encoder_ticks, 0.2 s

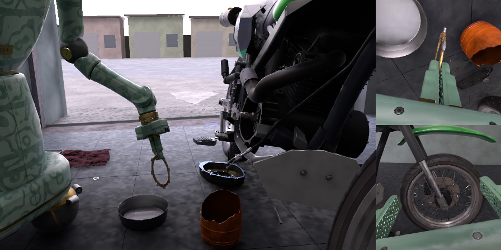R joints -12 29 30 126 116 -24 102, 524 -390 657, 96 27 -7, 28 -92 26, 110. L joints 10 14 7 77 56 -52 -107, 416 333 235, 33 -22 -92, 94 -3 35, 2. Torso joints 19. Camera 805 -558 588, -29 92 -24, 95 30 -1
1907,2382,2393,3481,3372,1770,3205,110,2159,2210,2130,2922,2681,1458,831,2,19

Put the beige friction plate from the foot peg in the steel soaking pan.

1907,2382,2393,3481,3372,1770,3205,110,2157,2190,2097,2911,2563,1494,808,0,19
